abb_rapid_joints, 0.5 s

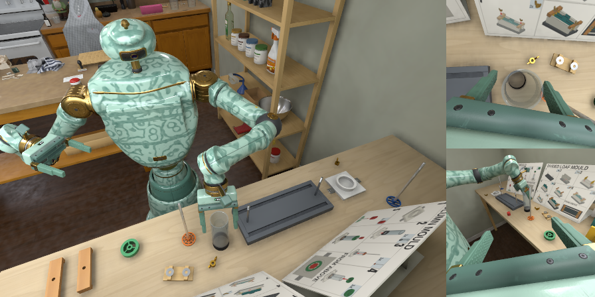R joints 8 43 32 143 -97 89 -54, 350 -214 260, 39 88 -27, 92 -38 11, 110. L joints 85 42 -72 102 -150 103 20, 585 201 118, 41 -3 -91, -6 -100 1, 84. Torso joints 294. Base. Camera 944 163 770, -72 12 -68, 19 98 -3
T_ROB_R: MoveAbsJ [7.7,42.8,31.9,143.2,-96.7,88.8,-54.2], vmax, fine, tool0;
T_ROB_R: g_MoveTo 110.0;
T_ROB_L: MoveAbsJ [85.0,42.1,-71.9,101.6,-149.7,103.0,20.3], vmax, fine, tool0;
T_ROB_L: g_MoveTo 84.0;
Set_torso [294.1];
Set_base [0.0,0.0,0.0];

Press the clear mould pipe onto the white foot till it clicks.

T_ROB_L: MoveAbsJ [84.5,41.9,-72.0,101.3,-150.0,102.3,20.5], vmax, fine, tool0;
Set_base [0.1,0.3,0.0];
